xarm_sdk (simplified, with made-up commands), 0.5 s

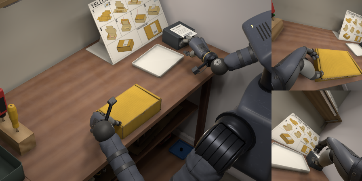R 614 -410 111, 77 -25 -59, 57 -17 80, 20, tips 15 29 125, 23 64 125, 6 64 125, -10 40 66, -21 39 60. L 568 120 77, 1 -77 -63, -99 -12 12, 49, tips 15 -14 125, 23 -77 125, 6 -79 125, -10 -40 66, -21 -39 59. Base. Camera -268 970 1227, 49 -58 -64, -76 -65 1
right.set_servo_cartesian([613.9, -409.6, 110.8, 126.5, 0.6, 72.6])
right.set_gripper_position(177)
right.move_thumb(14.7, 29.0, 124.6)
right.move_index(23.2, 64.1, 124.9)
right.move_middle(6.2, 63.9, 125.3)
right.move_ring(-9.8, 40.1, 66.4)
right.move_little(-21.5, 38.9, 60.0)
left.set_servo_cartesian([568.4, 120.2, 77.4, 169.3, -49.8, -75.1])
left.set_gripper_position(437)
left.move_thumb(15.1, -13.9, 124.6)
left.move_index(23.0, -77.2, 125.0)
left.move_middle(6.1, -79.3, 125.5)
left.move_ring(-10.0, -40.2, 65.9)
left.move_little(-21.5, -39.4, 59.4)
base.move(0.0, 0.0, 0.0)

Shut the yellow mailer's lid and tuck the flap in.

right.set_servo_cartesian([631.1, -523.0, 88.2, 116.8, 0.1, 67.5])
right.set_gripper_position(179)
right.move_thumb(14.6, 29.2, 124.6)
right.move_index(23.2, 64.2, 124.9)
right.move_middle(6.2, 64.1, 125.4)
right.move_ring(-10.0, 40.9, 66.2)
right.move_little(-20.7, 38.9, 59.2)
left.set_servo_cartesian([566.4, 121.1, 68.7, 167.2, -48.8, -73.6])
left.set_gripper_position(419)
left.move_thumb(15.7, -14.3, 124.7)
left.move_index(20.1, -74.2, 125.2)
left.move_middle(6.8, -78.6, 125.6)
left.move_ring(-10.1, -40.3, 65.6)
left.move_little(-21.3, -39.4, 59.5)
